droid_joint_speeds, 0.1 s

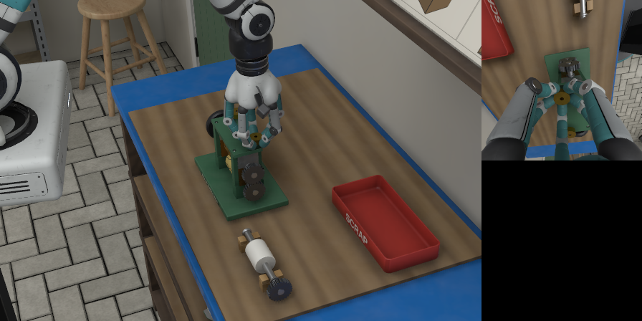R joints -21 32 116 0 32 -108, 496 168 153, 0 0 -100, -62 78 0, 22, tips 0 -19 146, 18 -6 147, 12 15 146, -11 16 146, -18 -5 146. Torso joints 780. Base. Camera 362 -1067 986, 7 81 -58, 99 -12 -6

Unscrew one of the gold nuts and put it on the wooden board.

[0.00, -0.01, -0.01, -0.02, 0.02, -1.98, 0.95, 0.000, 0.000, 0.000, 0.000, 0.000, 0.000, 0.000, 0.000, 0.000, 0.000, 0.000, 0.000, 0.000, 0.000, 0.000, 0.000, 0.000, 0.000, 0.00]
